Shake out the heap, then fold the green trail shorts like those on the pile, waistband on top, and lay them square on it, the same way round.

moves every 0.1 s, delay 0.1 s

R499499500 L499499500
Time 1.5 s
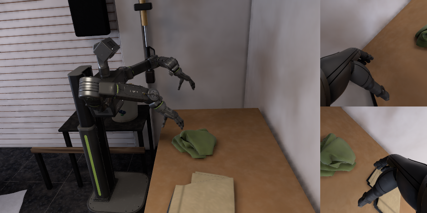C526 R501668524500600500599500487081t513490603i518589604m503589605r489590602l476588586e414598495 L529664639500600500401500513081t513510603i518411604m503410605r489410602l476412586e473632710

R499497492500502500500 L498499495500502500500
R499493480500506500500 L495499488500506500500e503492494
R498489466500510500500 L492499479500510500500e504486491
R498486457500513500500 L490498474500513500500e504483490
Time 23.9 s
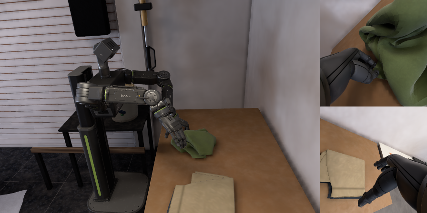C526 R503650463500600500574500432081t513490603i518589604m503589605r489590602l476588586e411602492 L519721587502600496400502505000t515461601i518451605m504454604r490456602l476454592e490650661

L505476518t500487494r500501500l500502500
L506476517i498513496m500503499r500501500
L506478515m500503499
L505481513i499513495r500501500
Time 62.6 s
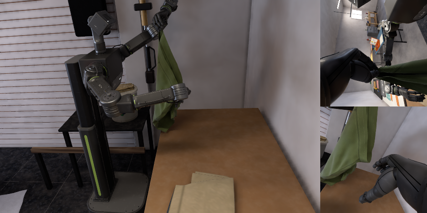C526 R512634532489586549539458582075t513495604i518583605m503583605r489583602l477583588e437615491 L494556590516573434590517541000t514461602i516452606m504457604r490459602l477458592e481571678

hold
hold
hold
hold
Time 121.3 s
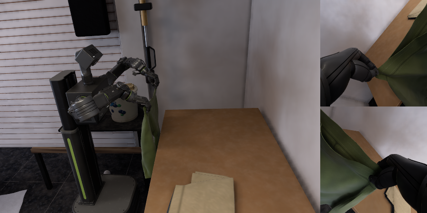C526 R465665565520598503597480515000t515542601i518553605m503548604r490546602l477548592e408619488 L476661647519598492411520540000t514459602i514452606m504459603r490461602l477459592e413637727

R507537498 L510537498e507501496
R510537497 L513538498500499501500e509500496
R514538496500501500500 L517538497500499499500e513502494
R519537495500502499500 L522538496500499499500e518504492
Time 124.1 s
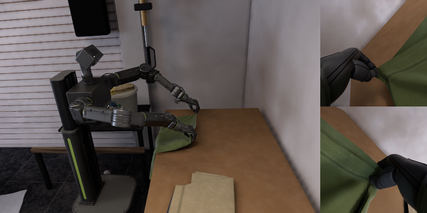C526 R528710556526597501597474505000t515542601i518553605m503548604r490546602l477548592e439644510 L544710639525597493408526529000t514459602i514452606m504459604r490461602l477459592e456643690

hold
hold
hold
hold
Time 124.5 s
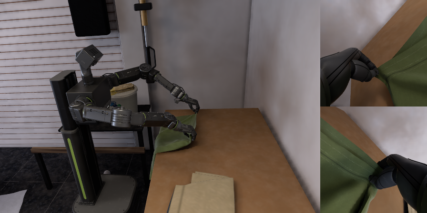C526 R528710556526597501597474504000t515542601i518553605m503548604r490546602l477548592e439644510 L544709639525597493408526529000t514459602i514452606m504459604r490461602l477459592e456643690

hold
hold
hold
hold
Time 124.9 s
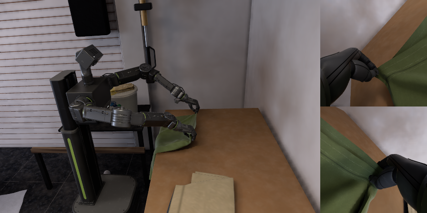C526 R528710556526597501596474505000t515542601i518553605m503548604r490546602l477548592e439644510 L544709639525597493408526529000t514459602i514452606m504459604r490461602l477459592e456643690

hold
hold
hold
hold
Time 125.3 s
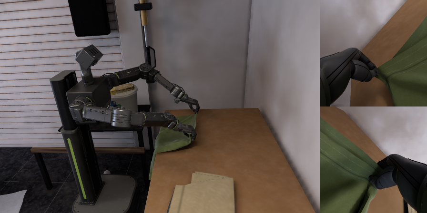C526 R528710556526597501596474505000t515542601i518553605m503548604r490546602l477548592e439644510 L544709639525597493408526529000t514459602i514452606m504459604r490461602l477459592e456643690

hold
hold
hold
hold
hold
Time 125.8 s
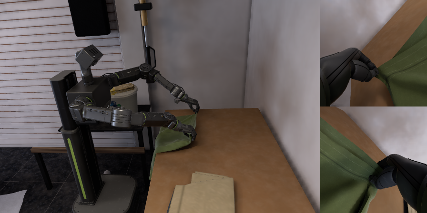C526 R528710556526597501596474505000t515542600i518553605m503548604r490546602l477548592e439644510 L544709639525597493408526529000t514459602i514452606m504459604r490461602l477459592e456643690

hold
hold
hold
hold
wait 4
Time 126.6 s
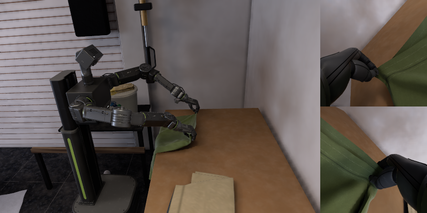C526 R528710556526597501596474505000t515542600i518553605m503548604r490546602l477548592e439644510 L544709639525597493408526529000t514459602i514452606m504459604r490461602l477459592e456643690

hold
hold
B501500500
B506500500
B515500500
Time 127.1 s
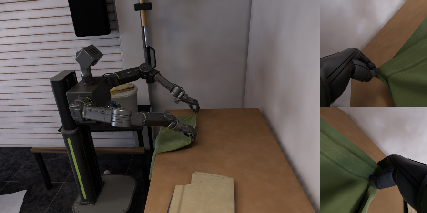C526 R528709556526597501596474505000t515542600i518553605m503548604r490546602l477548592e439644510 L545709639525597493408526529000t514459602i514452606m504459604r490461602l477459592e456643690

B525500500
B534500500
B542500499
B548500499
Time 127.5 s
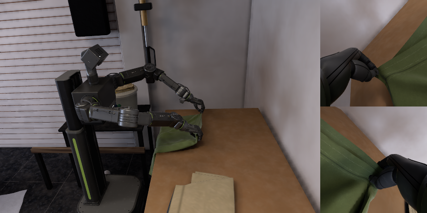C526 R539710555526597501597474505000t515542600i518553605m503548604r490546602l477548592e449644509 L556709637525597493408526529000t514459602i514452606m504459604r490461602l477459592e466643688

B552500500
B553500500
B552500500
B549500499
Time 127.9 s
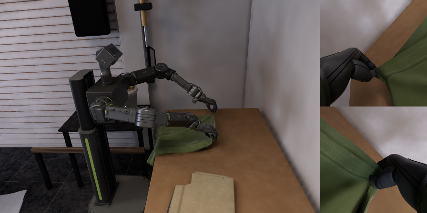C526 R560710552526597501597474504000t515542600i518553605m503548604r490546602l477548592e469644506 L577710634525597493408526529000t514459602i514452606m504459604r490461602l477459592e486643686

B544500499
B537500500
B528500500
B519500500
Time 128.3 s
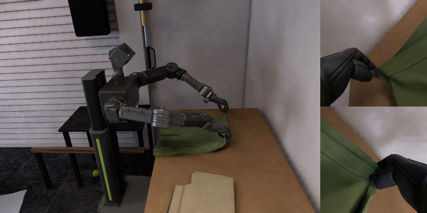C526 R578710549526597501597474504000t515542600i518553605m503548604r490546602l477548592e487644503 L595710632525597493408526529000t514459602i514452606m504459604r490461602l477459592e505643683

hold
hold
hold
hold
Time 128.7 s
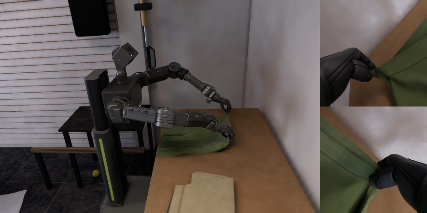C526 R581709549526597501596474504000t515542600i518553605m503548604r490546602l477548592e492644502 L598709631525597493408526529000t514459602i514452606m504459604r490461602l477459592e509643683

hold
R501501499
hold
hold
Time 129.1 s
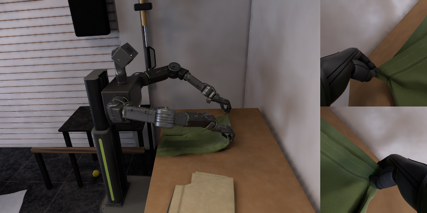C526 R581710549526597501597474504000t515542600i518553605m503548604r490546602l477548592e492644503 L598710631525597493408526529000t514459602i514452606m504459604r490461602l477459592e509643682

L498498500
hold
R499500500
R502502500 L502502499
R505504499500500501500 L505504499501500501500
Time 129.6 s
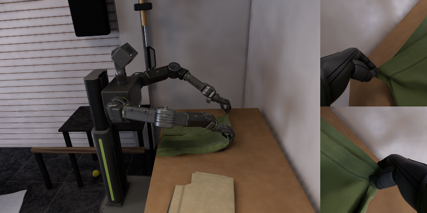C526 R581710549526597501597474504000t515542600i518553605m503548604r490546602l477548592e492644503 L598709631525597493408526529000t514459602i514452606m504459604r490461602l477459592e509643683

R509507498 L508507499501500502500e506507487
R511509497500500502500 L510509499e506510486
R511510498500500502500 L511511498500500502500e507513484
R511511498500500503500 L511511498500500502500e507514483
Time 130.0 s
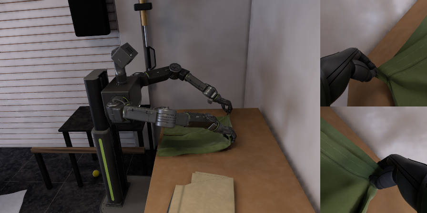C526 R584712548524597501597476504000t515542600i518553605m503548604r490546602l477548592e494645505 L600712631523597493408524530000t514459602i514452606m504459604r490461602l477459592e511645679

R510511498500500503500 L511511498500500502500e506516483
R510513498500500503500 L510513499501500503500
R509513498500500503500 L510513499502500504500
R508513498500500504500 L509513499502500504500
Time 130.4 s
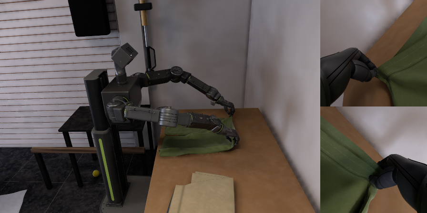C526 R588716548520598501598479505000t515542600i518553605m503548604r490546602l477548592e496647510 L605716630520598493407521530000t514459602i514452606m504459604r490461602l477459592e513649674

R507512498500500504500 L507512499502499504500
R505509498500501504500 L505510499502499503500
R503506499 L503507499
L500503500501500501500
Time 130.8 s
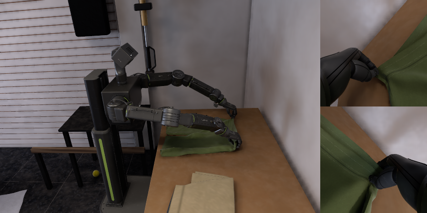C526 R591721547516599501599484505000t515542600i518553605m503548604r490546602l477548592e499650515 L608721630515599495406515530000t514459602i514452606m504459604r490461602l477459592e515654668

R499500500500500500500 L499500500
hold
hold
hold
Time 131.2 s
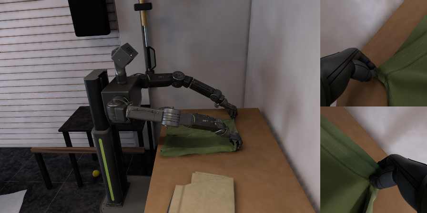C526 R591722547514599501599486504000t515542600i518553605m503548604r490546602l477548592e499651516 L608722630514599496406514530000t514459602i514452606m504459604r490461602l477459592e515656667

R500499499 L499499500
R502499499t500507497i499488497m501497499r500501500l500501500 L501499499t501488494i502515494m500502499r500498500l500498500
R503499499t498493502i500496499m500503501r500506500l500506500 L502499499t499503500i503505497m500494501r499490501l499492500
R503499499t498486504i500498500m500504501 L502499499500500500500t499508502i502502498r500493500l500492500
R503498499500500500500t497479504i500505500m500510501r500511500l500509500 L502499499t498516503i502496499m500489501r500491500l500487500
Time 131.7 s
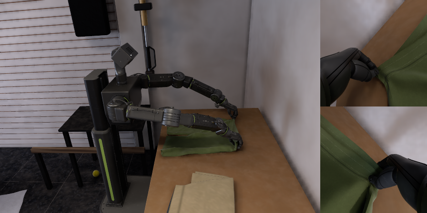C526 R592722547514599501599486504000t515541601i518553606m503549604r490548602l476550592e499652517 L609722630514599496406514530000t515459602i516451606m503457604r489458602l477457592e515656666

R503498499t498486502i500502500m500503500r500503500l500502500 L502498499t498512502i501499499m500494501r500496500l500495500
R503498500t499490501i500506500m500506500r500506500l500506500 L502498499t499513501i501493500m500492501r500491500l500493500
R503499500t500490500i500509500m500509500r500509500l500509500 L502498499t500511500i500489500m500490500r500491500l500492500
Rt500491500i500510500m500510500r500510500l500511500 Lt500508500m500492500r500491500
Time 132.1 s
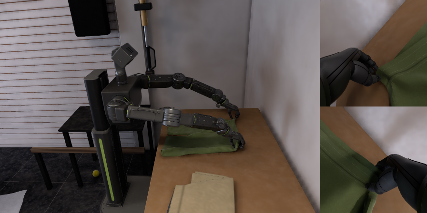C526 R594721547514599501599486504021t512522605i518556605m503556605r490556602l476557592e500652518 L611722630513599496406514530014t513475605i518449605m503447605r489449602l476447592e516658664

Lt500504500r500493500l501494499
Lt500501500i500499500r500496500
Ll500498500
hold
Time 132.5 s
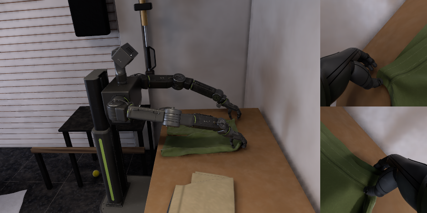C526 R594721547514599501599486504039t512513605i518566605m503565605r490566603l476568592e500653519 L611722630513599496406514530030t513482605i518439605m503440605r489439602l477438591e516659663

hold
hold
L497498500
L497497500
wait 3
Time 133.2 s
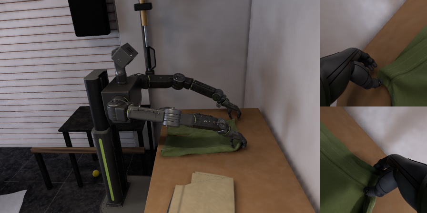C526 R594721547514599501599486504040t512513605i518566605m503565605r490566603l476568592e500653519 L611721630514599496406514530030t513482605i518440605m503440605r489439602l477437592e516658663

R500486499500499499500t500498500i500502500m500502500r500502500l501502500e502494501 L499489501500501499500t500502500i500498500m500498500r500498500l500498500
R501473497500498498500 L499478502499502498500i500497500m500497500l500497500
R501461496t500495500i500504500m500504500r500505500l500504500 L499468503499503498500t500504500i500495500m500495500r500496500l500496500
R500458496500497498500t500498500i500502500m500502500r500502500l500501500 L498465503499503498500t500502500i500498500m500498500r500498500l500498500
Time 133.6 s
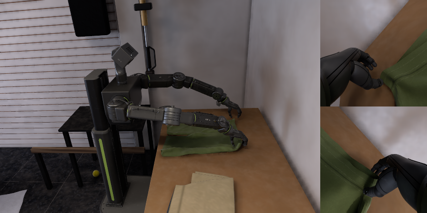C526 R595716546516599501599484506043t512512605i518567605m503567605r490567603l477570592e500651518 L612717630515599495406515531034t513484605i518437605m503437605r489437602l477435592e516657664

R498458496500494499500t500497500i500503500m500503500r500503500l500503500 L497464503500506499500t500504500i500497500m500497500r500497500l500497500
R496460495500490500500 L496463502501509500500
R493460493499487502500t500497500i500502500m500503500r500502500e493484488 L491462503502512501500t500503500i500497500m500497500r500497500l500497500e499486511
R490459493499486503500i500502500r500502500l500501500e492486487 L487461503502514502500e497484512
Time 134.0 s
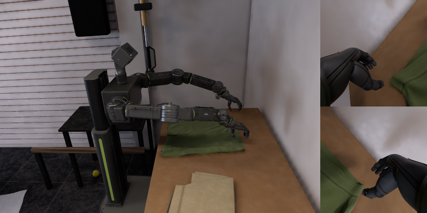C526 R595703545516599502598484513049t512508605i518570605m503570605r489571603l477573592e498644514 L611705631515599495409516538041t512487605i518434605m503434605r489434602l476432592e515651669

R486458492499485503500 L480460505502515503500t500503500i500497500m500497500r500497500l500498500
R481457492499484503500t501498500i500502500m500501500r500502500l500501500 L475460505502516503500
R476459491499484504500 L468459506502516503500t500503500i500498500m500498500r500497500l501498500
R472460490499484504500m500502500l500501500 L463461508503516503500i500498500m500498500l501498500
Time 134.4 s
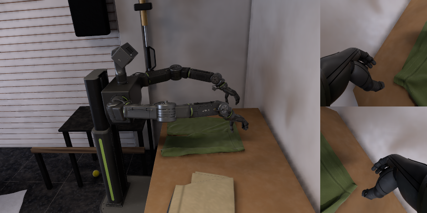C526 R591689542512599502594487531054t512506605i518573606m503572605r489573603l477575592e494639508 L605692633511599495417513554047t512490605i518431605m503431605r489431602l476429592e513645676

R468462490499484504500t500499500m500501500 L456462509503516503500t500502500i500498500m500498500r500498500l500497500
R464464490498484504500i500501500m500501500r500501500l500501499 L451463510503517503500t500502500i500498500m500498500r500498500e481482533
R461466490498484504500m500501500e478488478 L447464510502516504500t500502500i500498500m500498500r500498500l500498500e478483533
R458470490499485504500t500499500i500501500r500502500l500502499e477488478 L443467511502516504500t500502500i500498500m500498500r500498500e477486532
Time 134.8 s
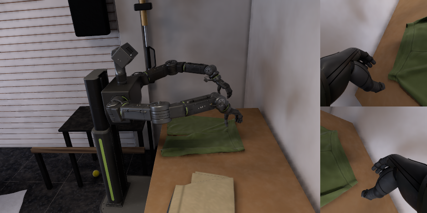C526 R580676538508600502587492548056t513505605i518574606m503574605r489574603l477574592e488635499 L590679635508600496428509569051t512493605i518429605m503429605r489428602l477425592e506639687

R456474490499485504500i500501500 L441470511502515504500t500502500i500498500m500498500r500498500l500499500e475489532
R455477489499486504500t500499500i500501500m500501500 L440473511503514504500t500503500i500498500m500498500r500498500l500498499
R454480490499487504500 L440475511503513504500i500498500m500498500
R454483490499488504500t500499500i500501500m500501500l499504499 L440478510502513504500t500502500i500498500m500498500r500498500l500498499
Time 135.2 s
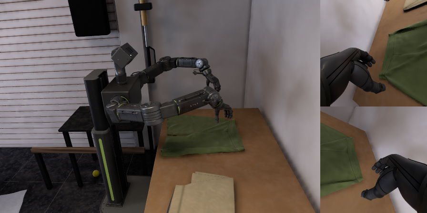C526 R566667534505600501578496563058t513504605i518575606m503575605r489575603l477574592e479631490 L570669638504600498441504581056t512495605i518426605m503426605r489426602l477425591e496634699

R455487491499489504500 L442480510502512503500l500499500
R460490491499490503500 L448483510502511503500l500499500
R472494494499493502500 L464489507
L481495503
